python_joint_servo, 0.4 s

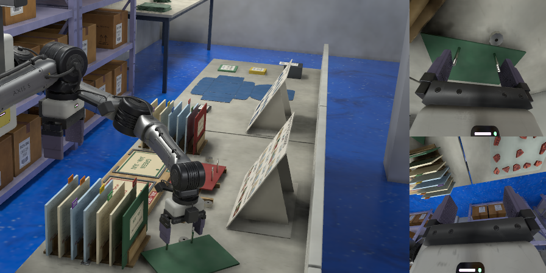R joints 106 59 -82 118 108 -105 62, 420 -280 412, 0 0 -100, 0 -100 0, 94. L joints 71 11 -88 61 75 -85 6, 606 57 64, -6 6 -100, 70 71 0, 94. Torso joints 369. Base. Camera 913 -1391 862, -17 93 -33, 98 20 6
right.servo_j([1.849, 1.038, -1.426, 2.067, 1.887, -1.835, 1.083])
right.gripper.move(0.094)
left.servo_j([1.235, 0.191, -1.536, 1.062, 1.304, -1.476, 0.108])
left.gripper.move(0.094)
torso.move(0.369)
base.move(0.000, 0.000, 0.000)

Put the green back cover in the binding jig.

left.servo_j([1.199, 0.177, -1.543, 1.020, 1.280, -1.438, 0.088])
